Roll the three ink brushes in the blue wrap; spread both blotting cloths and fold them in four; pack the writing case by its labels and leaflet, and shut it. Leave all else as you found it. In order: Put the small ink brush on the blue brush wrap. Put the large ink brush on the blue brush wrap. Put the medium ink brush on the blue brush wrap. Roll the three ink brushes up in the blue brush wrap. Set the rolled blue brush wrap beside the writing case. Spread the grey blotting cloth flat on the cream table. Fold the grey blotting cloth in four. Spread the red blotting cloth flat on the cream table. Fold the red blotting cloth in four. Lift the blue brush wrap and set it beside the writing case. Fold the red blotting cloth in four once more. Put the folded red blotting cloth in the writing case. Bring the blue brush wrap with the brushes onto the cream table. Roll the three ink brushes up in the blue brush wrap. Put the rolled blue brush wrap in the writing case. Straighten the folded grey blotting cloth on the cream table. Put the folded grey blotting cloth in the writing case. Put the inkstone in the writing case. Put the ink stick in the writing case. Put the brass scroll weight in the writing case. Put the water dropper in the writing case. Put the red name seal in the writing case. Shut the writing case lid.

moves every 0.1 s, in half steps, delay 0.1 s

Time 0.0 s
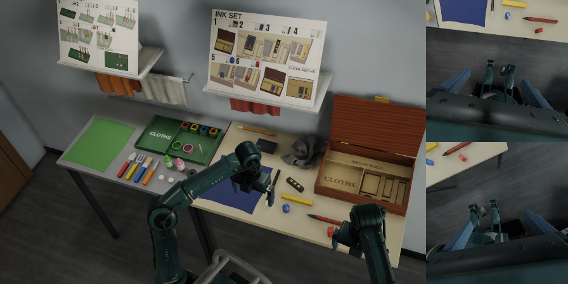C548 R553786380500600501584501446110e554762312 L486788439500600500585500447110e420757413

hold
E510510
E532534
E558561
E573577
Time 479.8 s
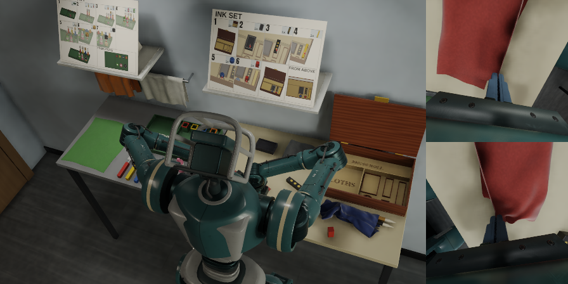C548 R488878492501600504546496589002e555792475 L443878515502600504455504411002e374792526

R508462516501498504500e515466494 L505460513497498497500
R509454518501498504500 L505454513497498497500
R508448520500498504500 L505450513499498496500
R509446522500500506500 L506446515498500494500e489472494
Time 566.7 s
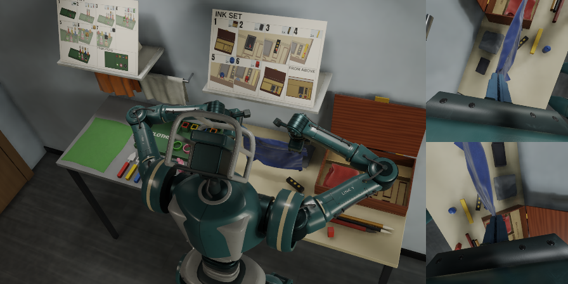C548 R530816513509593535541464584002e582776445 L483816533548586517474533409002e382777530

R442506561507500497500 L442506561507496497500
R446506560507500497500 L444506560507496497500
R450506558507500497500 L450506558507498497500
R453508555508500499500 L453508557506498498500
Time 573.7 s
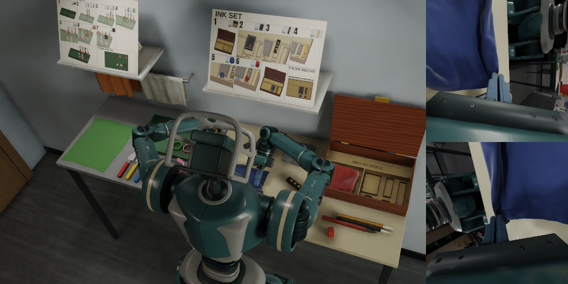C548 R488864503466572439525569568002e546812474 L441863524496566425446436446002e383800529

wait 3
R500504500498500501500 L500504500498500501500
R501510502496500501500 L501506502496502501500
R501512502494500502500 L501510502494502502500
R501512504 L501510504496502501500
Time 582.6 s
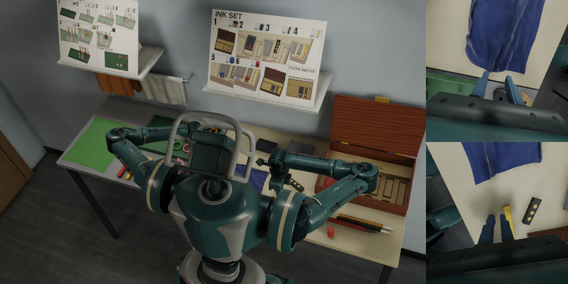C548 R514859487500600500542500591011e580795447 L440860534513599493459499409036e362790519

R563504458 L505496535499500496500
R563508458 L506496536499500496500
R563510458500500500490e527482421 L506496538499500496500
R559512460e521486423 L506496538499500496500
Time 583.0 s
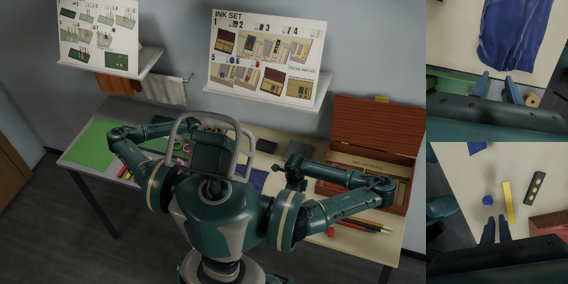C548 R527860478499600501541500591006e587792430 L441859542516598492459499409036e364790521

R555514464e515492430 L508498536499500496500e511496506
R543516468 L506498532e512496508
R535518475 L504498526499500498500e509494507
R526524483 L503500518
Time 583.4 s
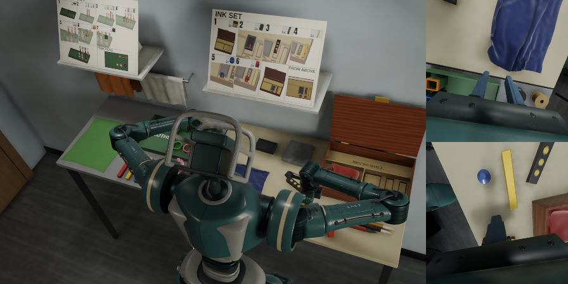C548 R538863471499600501541500591000e589791417 L443859549518598491459499409036e366789522

R518532491 L503500514
R513538495 L504500509
R511542496 L501500508
R509536494 L500500506
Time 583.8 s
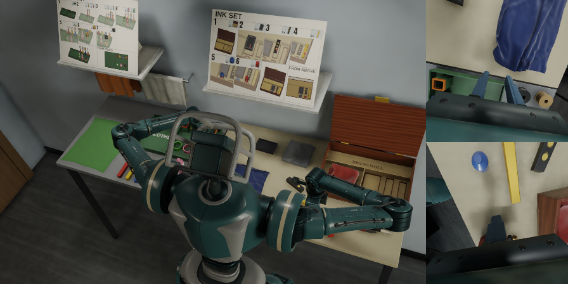C548 R542870469500600500541500591000e589794414 L443859551518598491459499409036e368789523

R507528497 L502500506
R504516499
hold
hold
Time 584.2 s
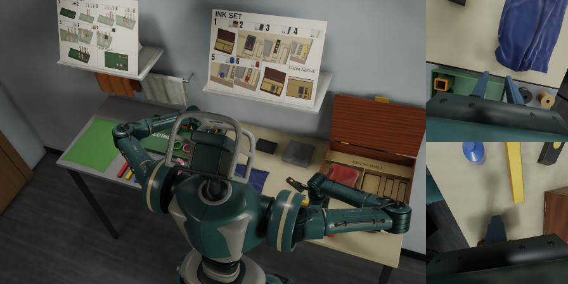C548 R543875468500600500541500591000e589795414 L444859552518598491459499409036e368789524

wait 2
R504506499
R506512500
R510514498
R512512497
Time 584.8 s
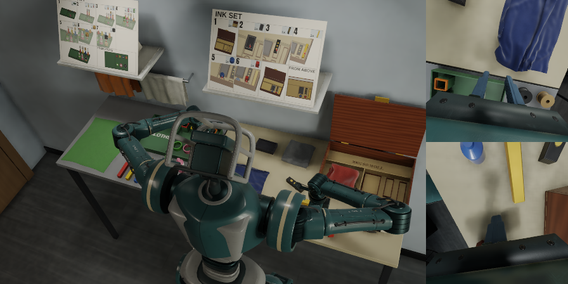C548 R544877468500600500541500591000e589795413 L444859552518598491459499409036e368789523

R516506496
R517502493
R520500492
R523500489
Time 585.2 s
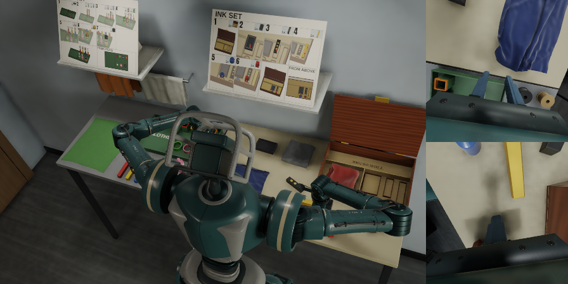C548 R547878467500600500541500591000e589795410 L444859552518598491459499409036e368789523

R529500486
R529500486
R529500486
R529500486
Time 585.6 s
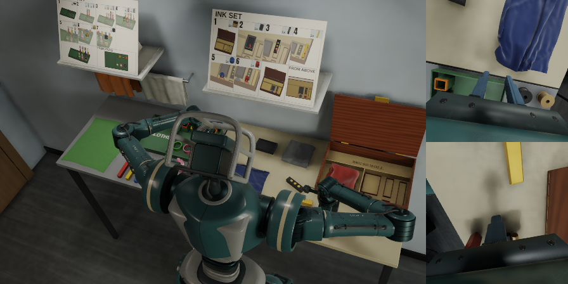C548 R553878464500600500541500591000e589793404 L444859552518598491459499409036e368789523

R527500487
R524500491
R519500493
R513500495
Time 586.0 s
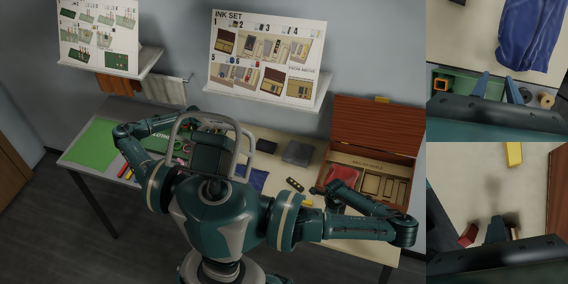C548 R558878462500600500541500591000e589791400 L444859552518598491459499409036e368789523

R507500497
hold
hold
hold
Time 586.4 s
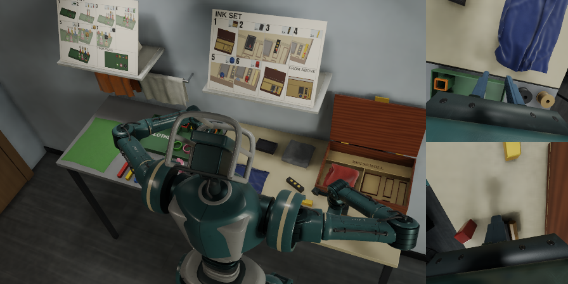C548 R559878461500600500541500591000e589791399 L444859552518598491459499409036e368789523

R498488501500500500510
R496474501500500500512
R497468503
R499472503499500498509
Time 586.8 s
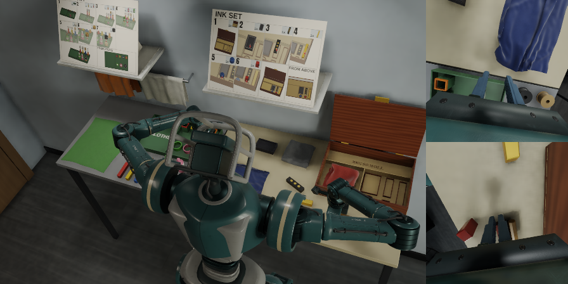C548 R559874462500600501541500591012e589790398 L444859552518598491459499409036e368789523

R506480500
R520488496500500500512
R537494490
R552494486500500500515
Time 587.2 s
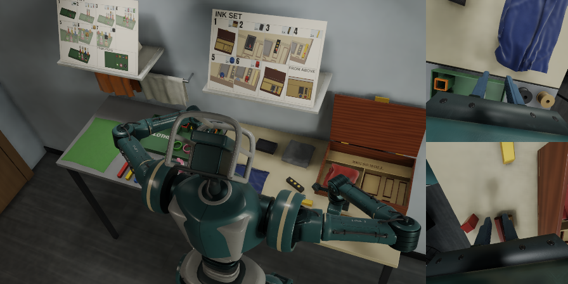C548 R562871461500600500541500591033e589789395 L444859552518598491459499409036e368789523

R562494482
R567496480500500500512
R566496481
R561496480500500500505
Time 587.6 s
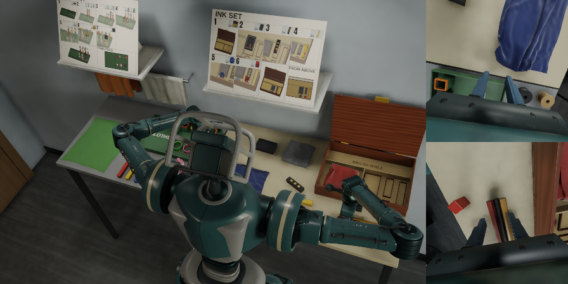C548 R575870457500600500541500591053e587786387 L444859552518598491459499409036e368789523

R548498486
R535498491
R519500495
R507500497
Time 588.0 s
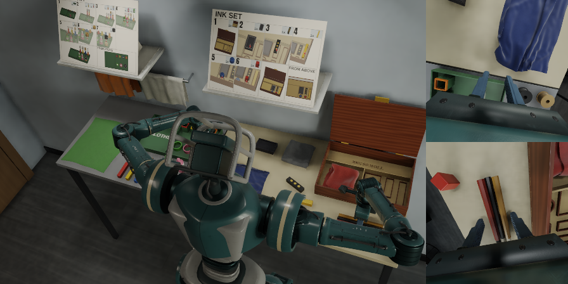C548 R584869455500600500541500591058e586785384 L444859552518598491459499409036e368789523

hold
hold
R500508500
R502516499
R502524499
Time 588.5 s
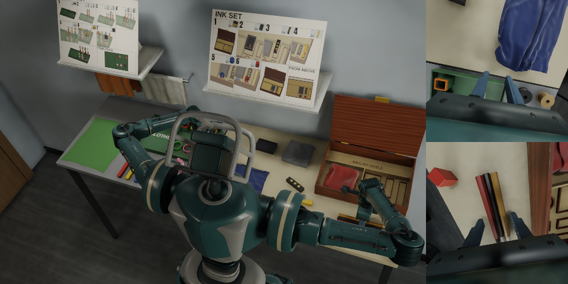C548 R584870454500600500541500591058e586786385 L444859552518598491459499409036e368789523

R502526499500500500497
R502528499
R501526497
R502522499
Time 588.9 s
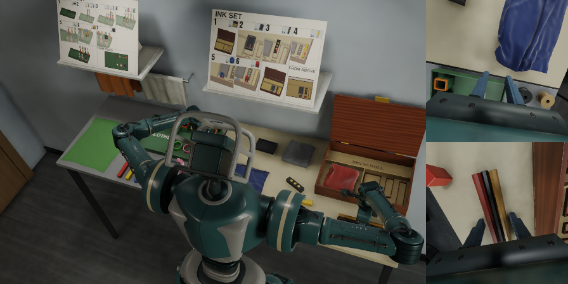C548 R585876454500600500541500591055e587787387 L444859552518598491459499409036e368789523

R502516499
hold
hold
hold
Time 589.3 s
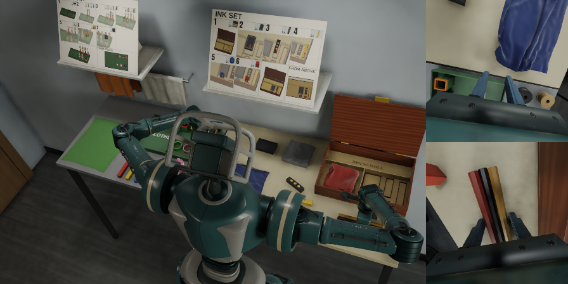C548 R585878454500600500541500591055e587787387 L444859552518598491459499409036e368789523

R500500500500500500496
hold
hold
R500500500500500500496
hold
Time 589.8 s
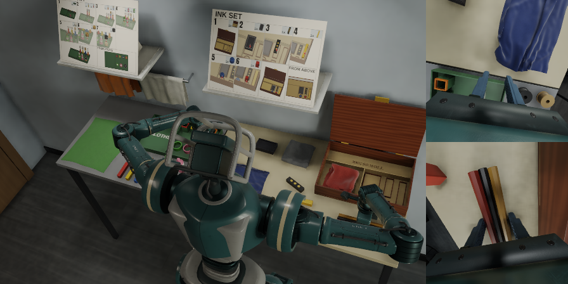C548 R585878454500600500541500591047e587787387 L444859552518598491459499409036e368789523

R500500500500500500496
hold
R500500500500500500496
hold
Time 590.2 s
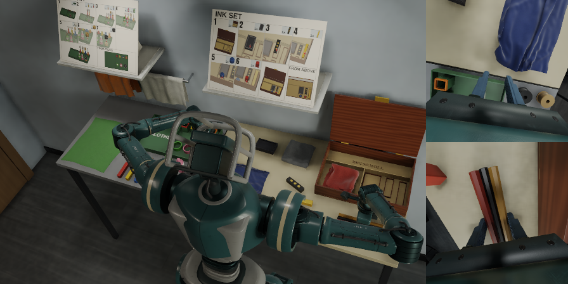C548 R585878454500600500541500591045e587787387 L444859552518598491459499409036e368789523

R500502500500500500496
hold
hold
hold
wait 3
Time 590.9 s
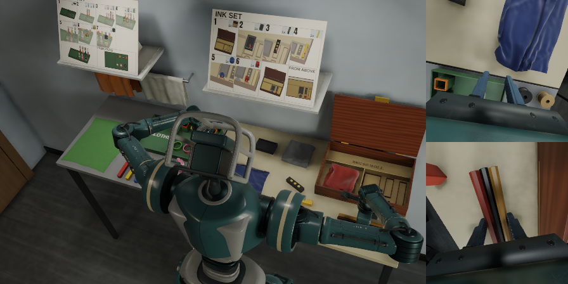C548 R585878454500600500541500591044e587787387 L444859552518598491459499409036e368789523

hold
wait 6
R500502500498500501505
hold
R500502500500500500500
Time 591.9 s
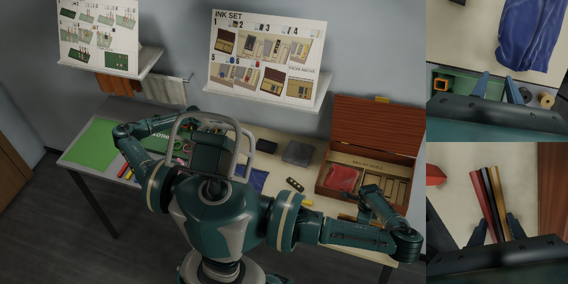C548 R585878454500600500541500591044e587787388 L444859552518598491459499409036e368789523

hold
hold
hold
hold
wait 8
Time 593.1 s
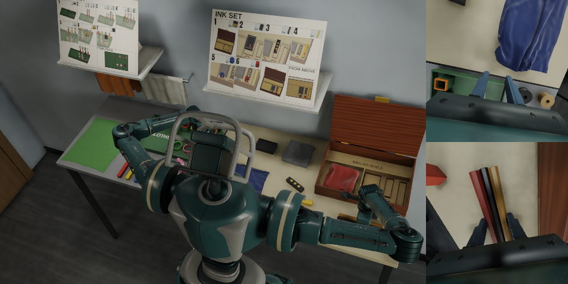C548 R585878454500600500541500591044e587787388 L444859552518598491459499409036e368789523

hold
hold
hold
hold
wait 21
